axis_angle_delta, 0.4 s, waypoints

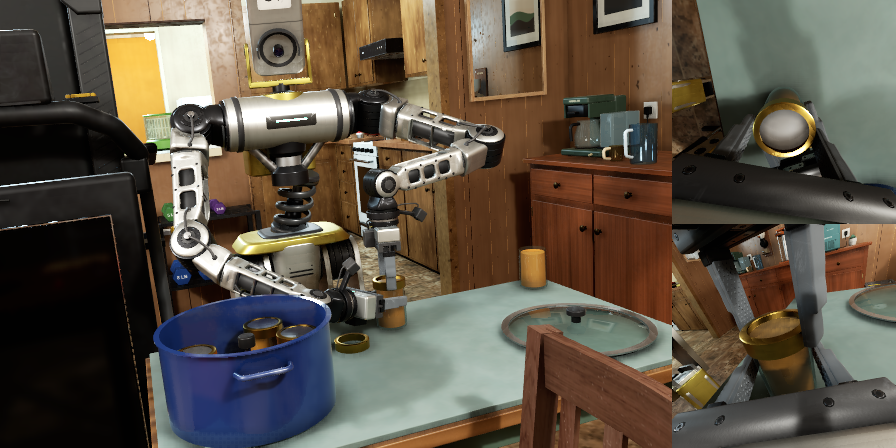R 317 124 76, -39 91 -17, 92 39 0, 66. L 315 126 118, 0 -1 -100, 98 -21 1, 71. Base. Camera 1526 -345 492, -94 28 -18, 30 95 -9

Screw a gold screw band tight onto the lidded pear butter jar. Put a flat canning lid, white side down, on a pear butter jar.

right position: 0.0 0.0 0.0; rotation: 0.27 -0.96 0.03 0.1; gripper: 6.0
left position: -0.1 0.1 -0.2; rotation: 0.01 0.00 -1.00 55.0; gripper: 5.4
base: 0.0 0.0 0.0
